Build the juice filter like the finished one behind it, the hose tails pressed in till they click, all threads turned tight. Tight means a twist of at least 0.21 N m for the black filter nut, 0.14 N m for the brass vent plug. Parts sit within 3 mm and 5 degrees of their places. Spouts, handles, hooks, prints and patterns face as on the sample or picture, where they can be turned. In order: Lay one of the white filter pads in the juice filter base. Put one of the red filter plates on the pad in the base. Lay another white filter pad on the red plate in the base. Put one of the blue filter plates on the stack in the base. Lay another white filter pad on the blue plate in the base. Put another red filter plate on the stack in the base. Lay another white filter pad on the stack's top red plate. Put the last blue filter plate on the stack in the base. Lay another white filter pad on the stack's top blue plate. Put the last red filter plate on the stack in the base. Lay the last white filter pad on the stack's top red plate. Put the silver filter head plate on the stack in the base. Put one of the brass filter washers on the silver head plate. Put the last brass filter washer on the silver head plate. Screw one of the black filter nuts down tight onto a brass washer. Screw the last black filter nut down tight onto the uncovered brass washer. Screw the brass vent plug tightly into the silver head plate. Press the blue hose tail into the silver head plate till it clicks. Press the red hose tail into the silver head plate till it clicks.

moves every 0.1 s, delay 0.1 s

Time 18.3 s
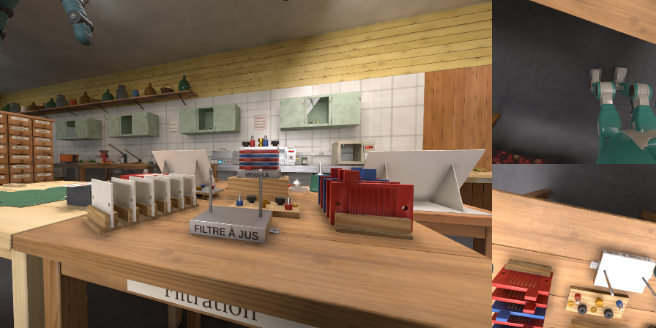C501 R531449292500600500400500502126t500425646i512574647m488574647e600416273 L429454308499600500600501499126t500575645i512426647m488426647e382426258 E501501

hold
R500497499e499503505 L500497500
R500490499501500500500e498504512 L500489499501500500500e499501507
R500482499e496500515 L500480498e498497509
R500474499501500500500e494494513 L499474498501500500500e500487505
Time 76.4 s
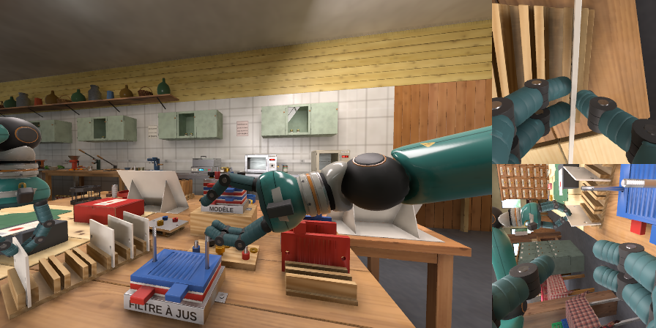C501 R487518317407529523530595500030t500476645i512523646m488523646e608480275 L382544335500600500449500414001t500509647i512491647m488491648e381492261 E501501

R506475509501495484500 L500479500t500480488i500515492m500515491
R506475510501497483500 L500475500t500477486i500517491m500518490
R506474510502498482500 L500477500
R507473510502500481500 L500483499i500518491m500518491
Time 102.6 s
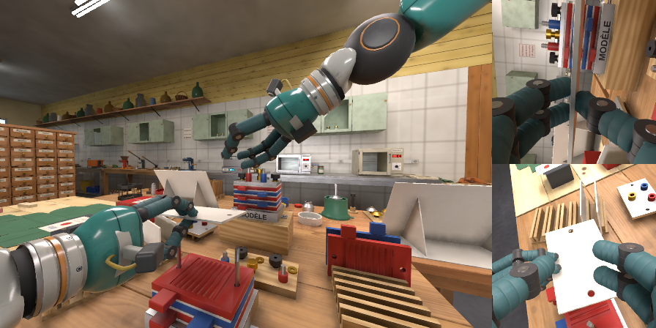C501 R498495325427554541560523577030t500476645i512523646m488523646e593423265 L474525323540505591502600494000t500507645i512492646m488492646e404549216 E501501

L504511483508498499500
L502506492504499500500
hold
L499500500
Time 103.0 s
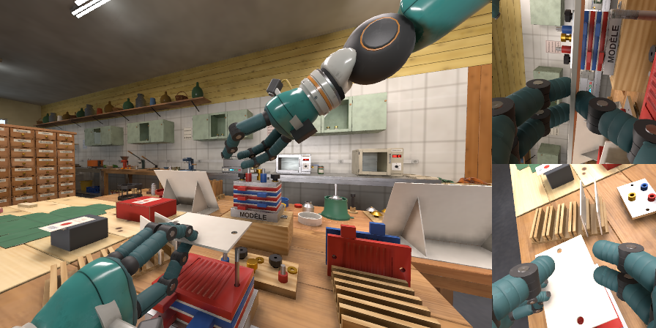C501 R498495325427554541560523577030t500476645i512523646m488523646e593423265 L478530313536489593504599511000t500507645i512492646m488492646e418555198 E501501

L499500500500500499500
hold
hold
L501504501499500502500
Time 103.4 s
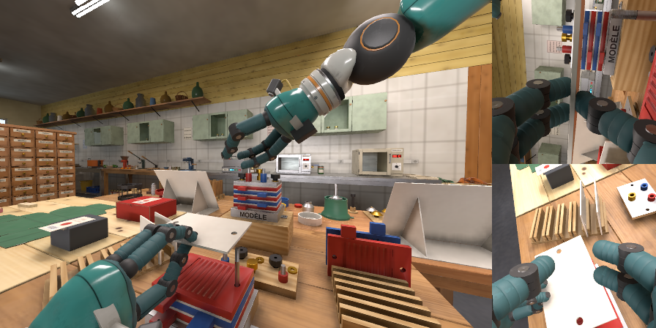C501 R498495325427554541560523577030t500476645i512523646m488523646e593423265 L477531313536488593505599511000t500507645i512492646m488492646e418555197 E501501

L503508502497499503500
L503511503496499502500
L502510503497500502500
L501506502
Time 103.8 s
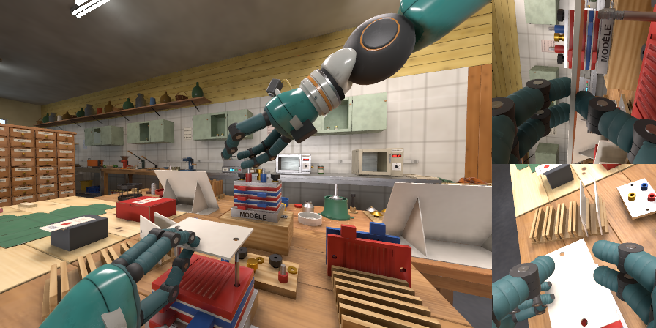C501 R498495325427554541560523577030t500476645i512523646m488523646e593423265 L478533313535492593502600508000t500507645i512492646m488492646e418555198 E501501

hold
L500501500
hold
hold
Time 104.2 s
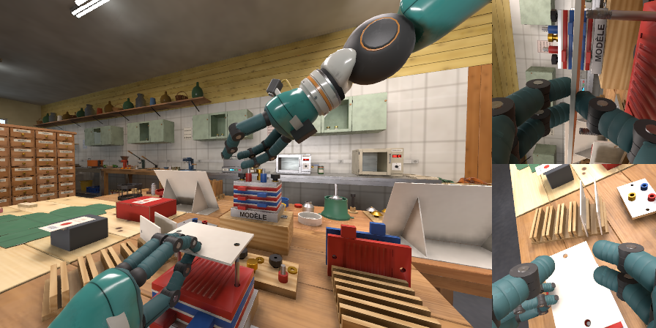C501 R498495325427554541560523577030t500476645i512523646m488523646e593423265 L479535314536494593501600506000t500507645i512492646m488492646e418555199 E501501

hold
L501501499498499500500
L501503499496499500500
L501505500496499500500
L500506500497500501500
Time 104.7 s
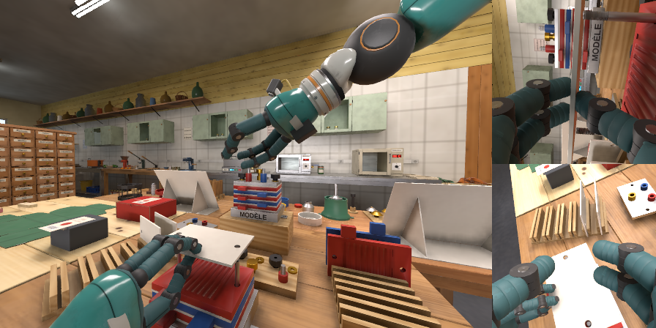C501 R498495325427554541560523577030t500476645i512523646m488523646e593423265 L479536313535497594501600503000t500507645i512492646m488492646e418555199 E501501

L500504500498500501500
Li500518491m500518491
L500500500
hold
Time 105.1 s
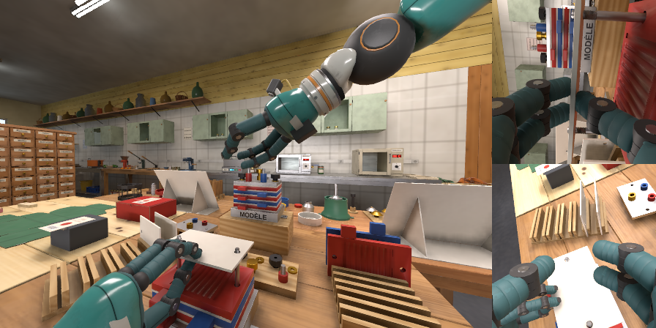C501 R498495325427554541560523577030t500476645i512523646m488523646e593423265 L479538313535500594500600500000t500507645i512492646m488492646e417555200 E501501

hold
R507501501496503502500 L499505500498500501500
R515503503491507505500t500506498i500496499m500496499 L499510500495500502500
R527506506484513509500t500502500i500498500m500498500 L500513501494500503500
R537509508477518511500t500504499i500497499m500497499 L500513501493500503500
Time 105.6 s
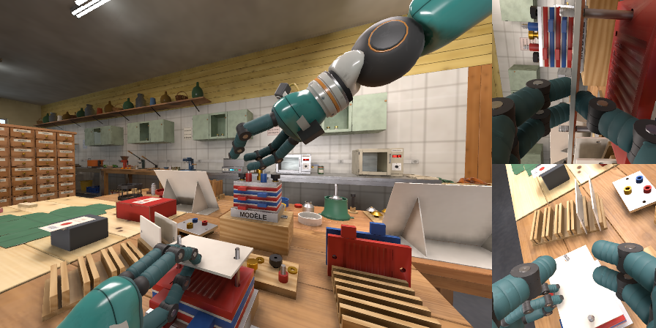C501 R502496326427554541564532570025t500479644i512521646m488522646e597425264 L478541314535505594498600496000t500507645i512492646m488492646e415555201 E501501

R544512509473521513500t500512497i500491498m500491498 L500512500494500502500
R547512511471522514500t500501500i500499500m500499500 L500508500495500502500t500485493i500513494m500514494e491497507
R549514511471522515500t500508498i500493499m500494499 Lt500495498i500505498m500505498
R549515512470522515500t500493503i500504502m500504502 L500500500t500501500i500499500m500499500
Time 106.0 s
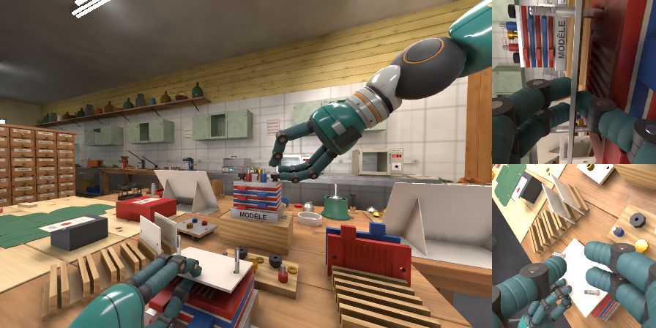C501 R521501330429557541570566528015t500485643i512516645m488517645e612437260 L478545314534513593495599488000t500508645i512492646m488492646e412554203 E501501

R549517512470521515500t500494502 L500498500t500502500i500498500m500498500
R548516513470521514500 Lt500503500i500497500m500497500
R548518513470521514500 L498500496t500504500i500496500m500496500
R547518512470521515500e508511495 L497503492t500505500i500496500m500496500
